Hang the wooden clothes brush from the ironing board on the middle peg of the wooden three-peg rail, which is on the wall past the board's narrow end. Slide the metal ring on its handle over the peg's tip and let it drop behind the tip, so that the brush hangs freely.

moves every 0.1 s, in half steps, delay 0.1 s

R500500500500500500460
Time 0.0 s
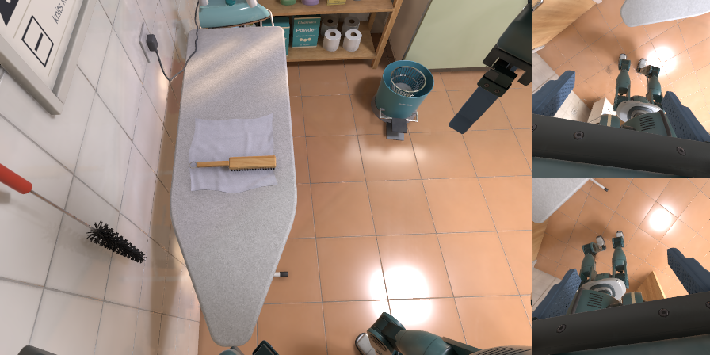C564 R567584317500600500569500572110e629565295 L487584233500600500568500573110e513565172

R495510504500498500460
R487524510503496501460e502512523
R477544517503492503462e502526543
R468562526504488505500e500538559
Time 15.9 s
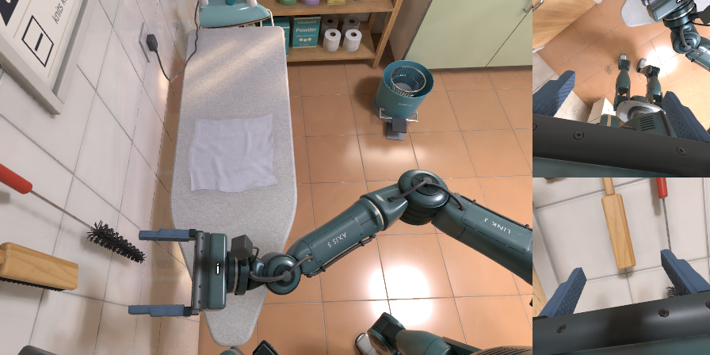C564 R449622272404471498498499600095e568643308 L487584233500600500568500573110e513565172

hold
hold
hold
hold
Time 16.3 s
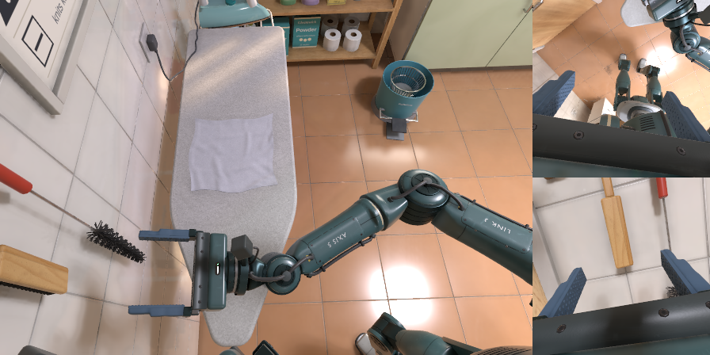C564 R449622272404471498498499600095e568643308 L487584233500600500568500573110e513565172

hold
hold
hold
hold
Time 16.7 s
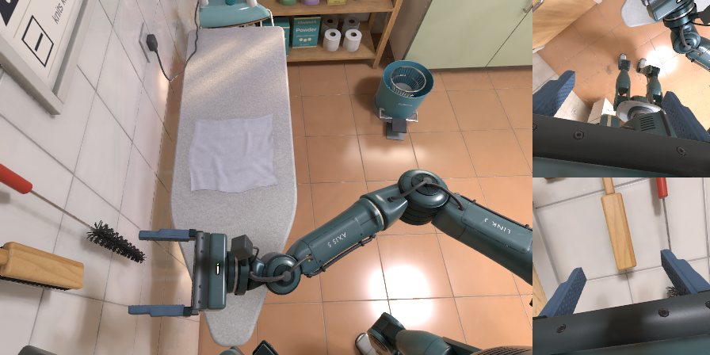C564 R449622272404471498498499600095e568643308 L487584233500600500568500573110e513565172

hold
hold
hold
hold
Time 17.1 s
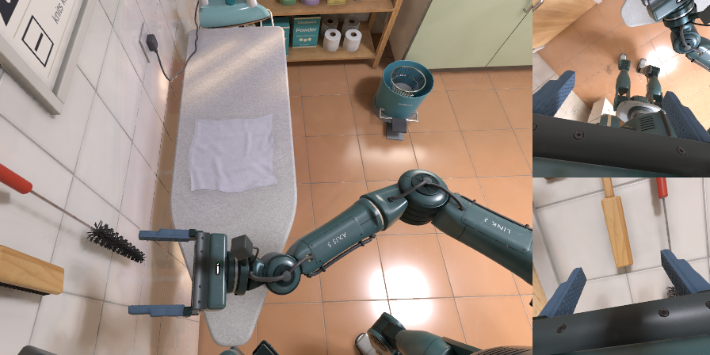C564 R449622272404471498498499600095e568643308 L487584233500600500568500573110e513565172

hold
hold
hold
hold
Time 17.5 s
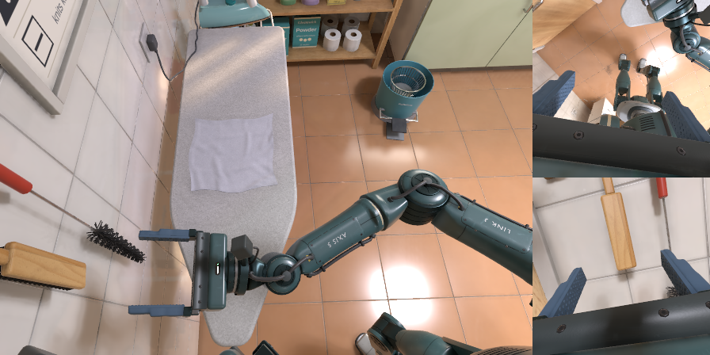C564 R449622272404471498498499600095e568643308 L487584233500600500568500573110e513565172

hold
hold
hold
hold
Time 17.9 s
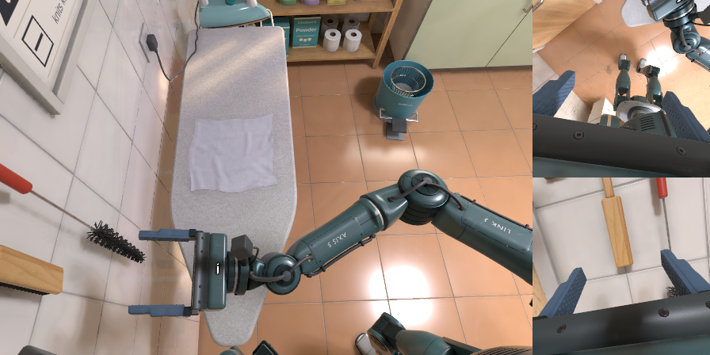C564 R449622272404471498498499600095e568643308 L487584233500600500568500573110e513565172

hold
hold
hold
hold
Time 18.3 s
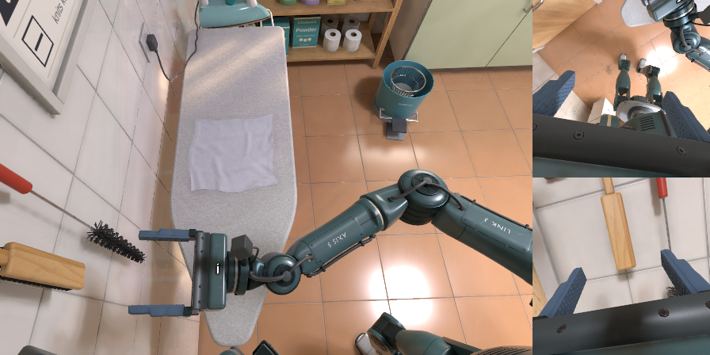C564 R449622272404471498498499600095e568643308 L487584233500600500568500573110e513565172

hold
hold
hold
hold
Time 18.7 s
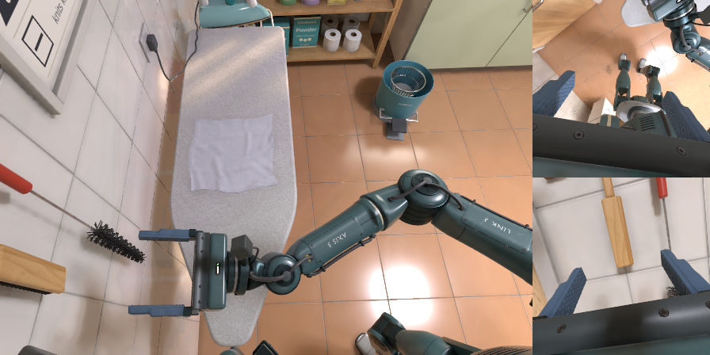C564 R449622272404471498498499600095e568643308 L487584233500600500568500573110e513565172

hold
hold
hold
hold
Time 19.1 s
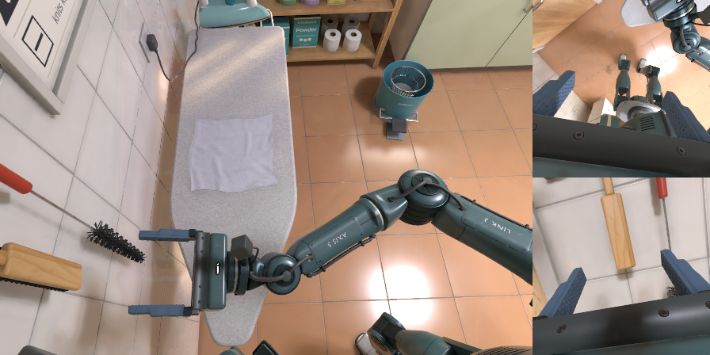C564 R449622272404471498498499600095e568643308 L487584233500600500568500573110e513565172

hold
hold
hold
hold
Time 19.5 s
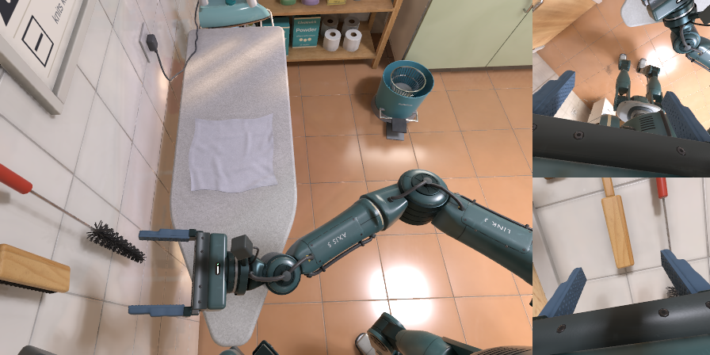C564 R449622272404471498498499600095e568643308 L487584233500600500568500573110e513565172

hold
hold
hold
hold
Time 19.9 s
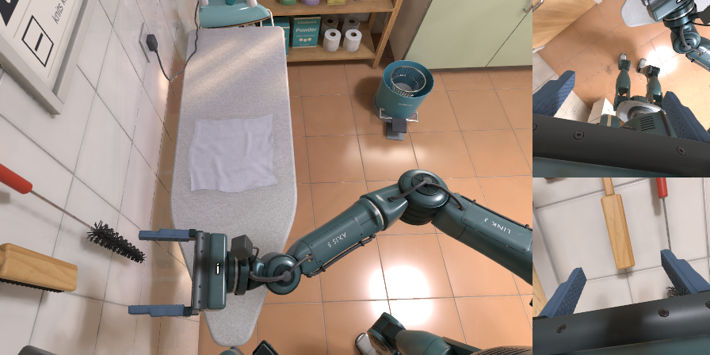C564 R449622272404471498498499600095e568643308 L487584233500600500568500573110e513565172

hold
hold
hold
hold
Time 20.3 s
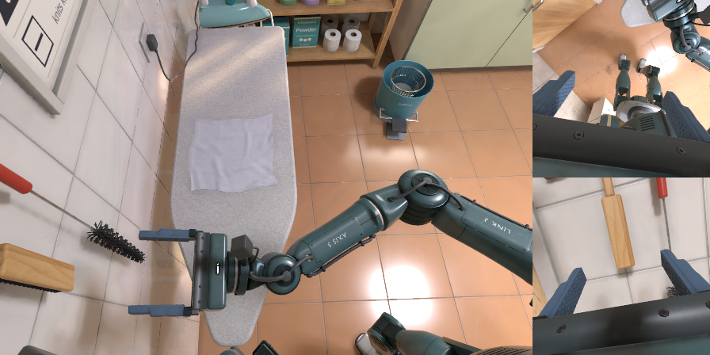C564 R449622272404471498498499600095e568643308 L487584233500600500568500573110e513565172

hold
hold
hold
hold
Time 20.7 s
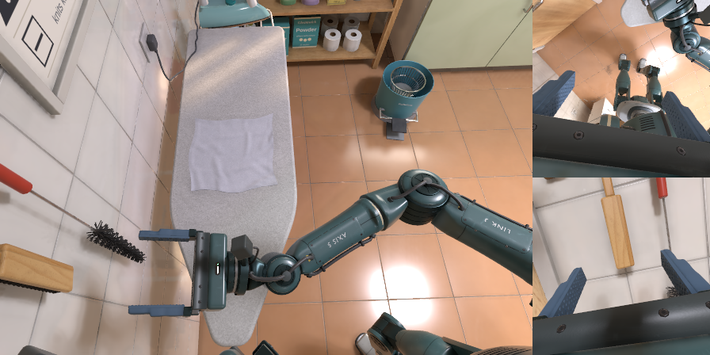C564 R449622272404471498498499600095e568643308 L487584233500600500568500573110e513565172

hold
hold
hold
hold
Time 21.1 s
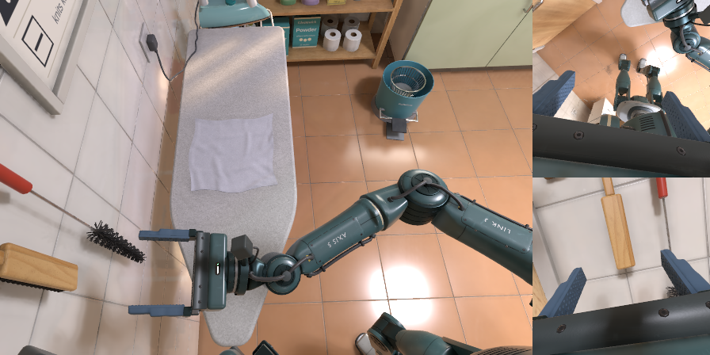C564 R449622272404471498498499600095e568643308 L487584233500600500568500573110e513565172

hold
hold
hold
hold
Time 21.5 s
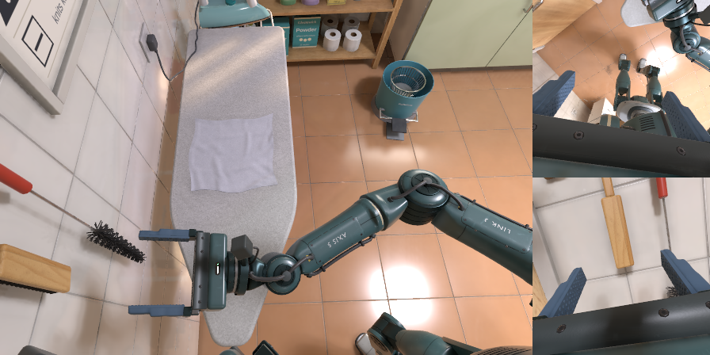C564 R449622272404471498498499600095e568643308 L487584233500600500568500573110e513565172

hold
hold
hold
hold
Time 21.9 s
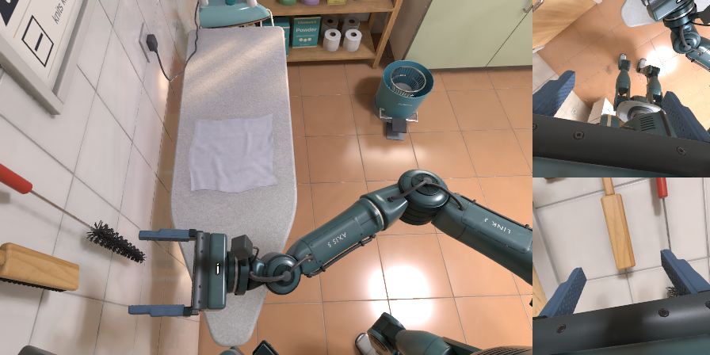C564 R449622272404471498498499600095e568643308 L487584233500600500568500573110e513565172

hold
hold
hold
hold
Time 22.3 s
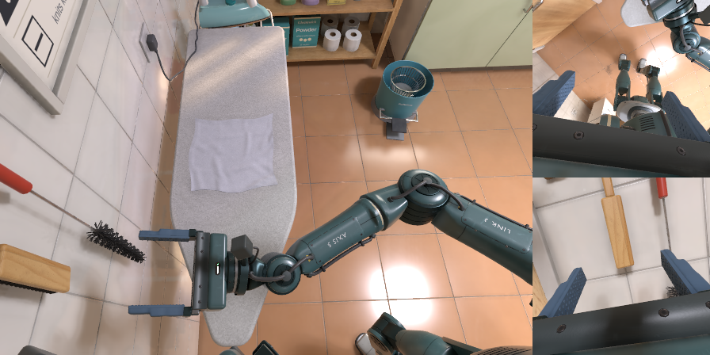C564 R449622272404471498498499600095e568643308 L487584233500600500568500573110e513565172

hold
hold
hold
hold
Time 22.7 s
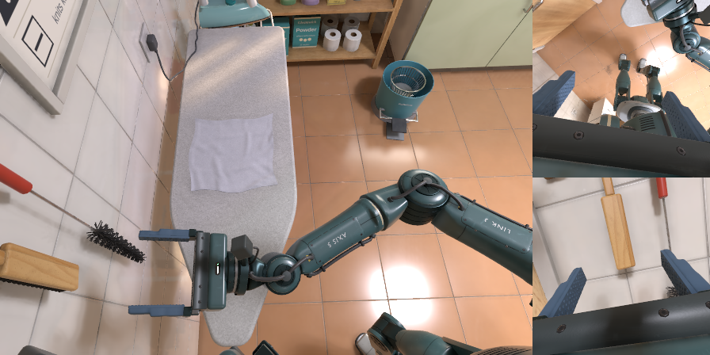C564 R449622272404471498498499600095e568643308 L487584233500600500568500573110e513565172

hold
hold
hold
hold
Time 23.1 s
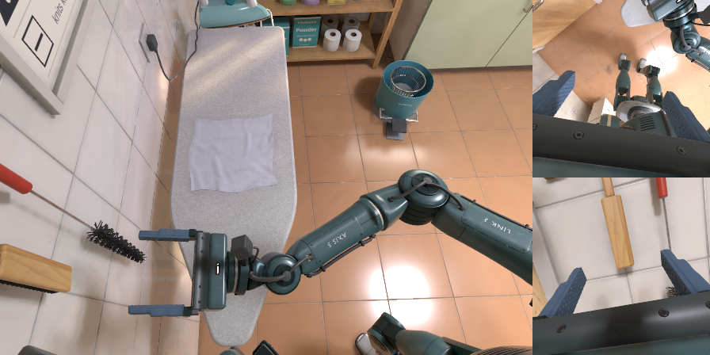C564 R449622272404471498498499600095e568643308 L487584233500600500568500573110e513565172

hold
hold
hold
hold
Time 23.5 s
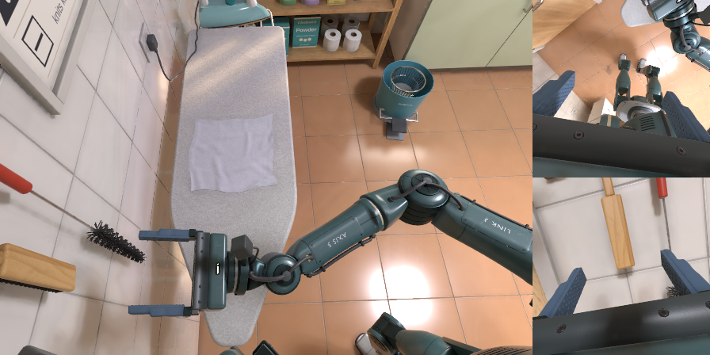C564 R449622272404471498498499600095e568643308 L487584233500600500568500573110e513565172

done
